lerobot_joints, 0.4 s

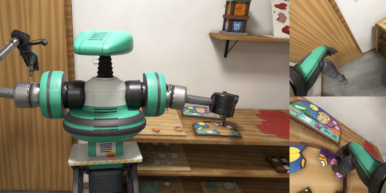R joints 119 105 -121 72 94 -40 -9, 374 -734 33, 1 -1 -100, 91 -42 1, 24, tips 15 19 125, 15 71 126, 6 45 63, -10 43 56, -22 42 51. L joints 90 88 -46 115 88 -88 27, 447 373 329, 1 0 -100, -100 0 -1, 96, tips 15 12 123, 21 -106 124, 4 -106 125, -13 -107 122, -28 -104 102. Torso joints 215. Base. Camera -942 15 681, 93 -17 -33, -16 -99 5
{"right_j1.pos": 119.0, "right_j2.pos": 104.8, "right_j3.pos": -120.9, "right_j4.pos": 72.1, "right_j5.pos": 94.0, "right_j6.pos": -40.1, "right_j7.pos": -9.1, "right_grip.pos": 25, "right_thumb_x.pos": 14.7, "right_thumb_y.pos": 19.1, "right_thumb_z.pos": 124.6, "right_index_x.pos": 15.0, "right_index_y.pos": 70.9, "right_index_z.pos": 125.9, "right_middle_x.pos": 6.4, "right_middle_y.pos": 45.1, "right_middle_z.pos": 62.7, "right_ring_x.pos": -9.9, "right_ring_y.pos": 43.2, "right_ring_z.pos": 55.7, "right_little_x.pos": -21.9, "right_little_y.pos": 41.9, "right_little_z.pos": 51.1, "left_j1.pos": 89.8, "left_j2.pos": 87.7, "left_j3.pos": -45.9, "left_j4.pos": 115.4, "left_j5.pos": 87.5, "left_j6.pos": -88.3, "left_j7.pos": 27.2, "left_grip.pos": 100, "left_thumb_x.pos": 15.1, "left_thumb_y.pos": 12.0, "left_thumb_z.pos": 123.1, "left_index_x.pos": 21.1, "left_index_y.pos": -105.7, "left_index_z.pos": 124.2, "left_middle_x.pos": 4.0, "left_middle_y.pos": -106.2, "left_middle_z.pos": 125.3, "left_ring_x.pos": -12.5, "left_ring_y.pos": -106.9, "left_ring_z.pos": 121.6, "left_little_x.pos": -28.1, "left_little_y.pos": -104.4, "left_little_z.pos": 102.2, "t1.pos": 215.2, "forward.pos": 0.0, "left.pos": 0.0, "turn_left.pos": 0.0}

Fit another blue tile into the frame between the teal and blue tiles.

{"right_j1.pos": 116.7, "right_j2.pos": 105.5, "right_j3.pos": -113.3, "right_j4.pos": 78.8, "right_j5.pos": 85.1, "right_j6.pos": -45.3, "right_j7.pos": 1.8, "right_grip.pos": 49, "right_thumb_x.pos": 14.7, "right_thumb_y.pos": 3.9, "right_thumb_z.pos": 124.6, "right_index_x.pos": 15.0, "right_index_y.pos": 89.4, "right_index_z.pos": 126.0, "right_middle_x.pos": 6.4, "right_middle_y.pos": 43.4, "right_middle_z.pos": 73.0, "right_ring_x.pos": -9.8, "right_ring_y.pos": 41.0, "right_ring_z.pos": 63.5, "right_little_x.pos": -21.4, "right_little_y.pos": 40.3, "right_little_z.pos": 56.7, "left_j1.pos": 89.8, "left_j2.pos": 87.6, "left_j3.pos": -45.9, "left_j4.pos": 115.3, "left_j5.pos": 87.5, "left_j6.pos": -88.3, "left_j7.pos": 27.2, "left_grip.pos": 100, "left_thumb_x.pos": 15.1, "left_thumb_y.pos": 12.0, "left_thumb_z.pos": 123.1, "left_index_x.pos": 21.1, "left_index_y.pos": -105.7, "left_index_z.pos": 124.2, "left_middle_x.pos": 4.0, "left_middle_y.pos": -106.2, "left_middle_z.pos": 125.3, "left_ring_x.pos": -12.5, "left_ring_y.pos": -106.9, "left_ring_z.pos": 121.6, "left_little_x.pos": -28.1, "left_little_y.pos": -104.4, "left_little_z.pos": 102.2, "t1.pos": 215.2, "forward.pos": 0.0, "left.pos": -0.1, "turn_left.pos": 0.0}
